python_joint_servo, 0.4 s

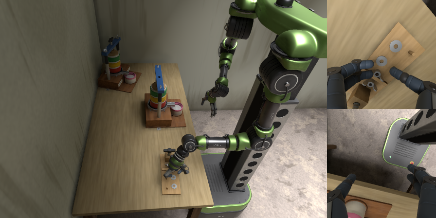R joints -71 -53 126 -26 -103 -40, 120 -250 74, 0 0 -100, -38 93 0, 115, tips 0 -67 145, 12 65 147, -12 65 147. L joints -4 -14 102 -27 -57 -135, 427 238 46, 0 0 -100, 84 54 0, 31, tips 0 24 129, 12 -23 131, -12 -23 130. Torso joints 649. Base. Camera 612 874 1135, -11 -73 -68, -99 10 6
right.servo_j([-1.234, -0.927, 2.196, -0.453, -1.804, -0.706])
right.gripper.move(0.115)
right.move_thumb(0.000, -0.067, 0.145)
right.move_index(0.012, 0.065, 0.147)
right.move_middle(-0.012, 0.065, 0.147)
left.servo_j([-0.068, -0.244, 1.783, -0.470, -0.994, -2.358])
left.gripper.move(0.031)
left.move_thumb(0.000, 0.024, 0.129)
left.move_index(0.012, -0.023, 0.131)
left.move_middle(-0.012, -0.023, 0.130)
torso.move(0.649)
base.move(0.000, 0.000, 0.000)

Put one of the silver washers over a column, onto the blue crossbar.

left.servo_j([-0.069, -0.226, 1.671, -0.506, -0.918, -2.295])
left.move_middle(-0.012, -0.023, 0.131)
